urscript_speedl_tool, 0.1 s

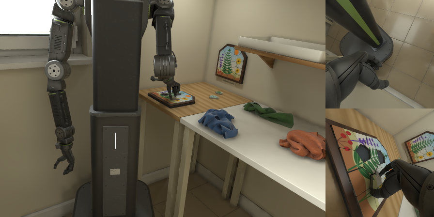R 103 501 1463, 23 97 -12, 47 0 88, 28, tips 13 12 104, 13 66 106, 6 38 52, -8 36 47, -18 35 43. L -445 805 1108, -58 80 -19, -80 -60 -8, 40, tips 13 -13 104, 18 -66 105, 3 -66 106, -10 -66 102, -23 -68 92. Base. Camera 1335, 3 37 93, 100 -8 0

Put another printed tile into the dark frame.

speedl(in_tool([0.000, 0.000, 0.000, 0.00, 0.00, 0.00]), a=5) # right
rq_move(163) # right
set_thumb([0.000, 0.000, 0.000]) # right
set_index([0.002, 0.013, 0.001]) # right
set_middle([0.000, 0.000, 0.000]) # right
set_ring([0.000, 0.000, 0.000]) # right
set_little([0.000, 0.000, 0.000]) # right
speedl(in_tool([0.000, 0.000, 0.000, 0.00, 0.00, 0.00]), a=5) # left
rq_move(128) # left
set_thumb([0.000, 0.000, 0.000]) # left
set_index([0.000, 0.000, 0.000]) # left
set_middle([0.000, 0.000, 0.000]) # left
set_ring([0.000, 0.000, 0.000]) # left
set_little([0.000, 0.000, 0.000]) # left
set_base([0.000, 0.000, 0.00])
